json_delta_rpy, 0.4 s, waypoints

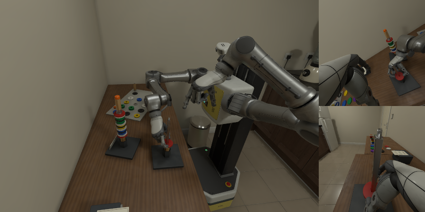R 492 252 114, -45 21 -87, 44 90 -2, 31, tips 14 18 124, 17 81 124, 7 49 68, -11 46 60. L 400 336 383, 0 0 -100, -100 0 0, 73, tips 9 10 133, 17 -112 134, 7 -47 80, -10 -43 71. Base. Camera 690 834 710, -21 -83 -52, -97 23 2

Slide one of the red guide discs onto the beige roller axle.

{"right": {"position": {"x": 0.0, "y": 0.1, "z": -0.2}, "rotation": {"roll": -0.1, "pitch": -0.2, "yaw": -0.4}, "grip": 0.33, "thumb": {"thumb_x": 0.0, "thumb_y": -2.0, "thumb_z": 2.1}, "index": {"index_x": -0.1, "index_y": 2.1, "index_z": 0.1}, "middle": {"middle_x": 0.0, "middle_y": -0.3, "middle_z": 0.9}, "ring": {"ring_x": 0.0, "ring_y": -0.3, "ring_z": 0.5}}, "left": {"position": {"x": 0.3, "y": -0.5, "z": 0.0}, "grip": 0.72, "thumb": {"thumb_x": 0.0, "thumb_y": -0.2, "thumb_z": 0.1}, "index": {"index_x": -0.1, "index_y": -0.3, "index_z": 0.7}, "middle": {"middle_x": 0.0, "middle_y": 0.0, "middle_z": -0.1}, "ring": {"ring_x": 0.0, "ring_y": 0.0, "ring_z": -0.1}}, "base": {"forward": 0.1, "left": -0.1, "turn_left": 0.0}}
